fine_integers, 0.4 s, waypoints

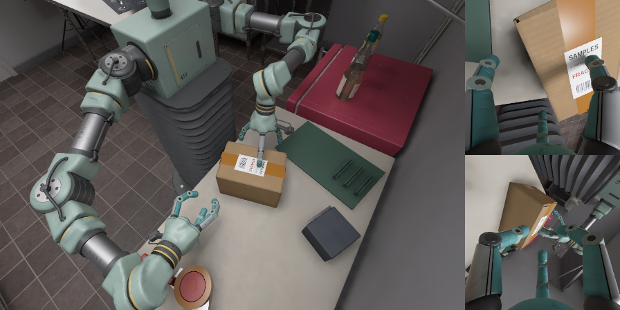R 446 -343 204, -23 88 -42, -11 41 91, 50, tips 0 -33 147, 29 17 146, -29 17 146. L 445 -55 142, 8 -20 -98, 50 -84 21, 142, tips 0 81 147, 71 -41 147, -71 -41 146. Base. Camera 661 -438 754, -37 41 -83, 79 61 -6
44597,-34278,20418,3326,-25139,-16069,5024,0,-3299,14659,2850,1672,14635,-2891,1658,14629,44546,-5543,14242,28206,7637,279,14210,0,8088,14736,7097,-4109,14678,-7079,-4074,14640,0,0,0

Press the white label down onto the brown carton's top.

44428,-34155,20514,3327,-25133,-16061,5044,0,-3264,14655,2811,1653,14633,-2907,1655,14623,38711,-7542,14527,28301,7653,242,14210,0,8214,14683,7085,-4113,14684,-7115,-4085,14626,-6,4,3
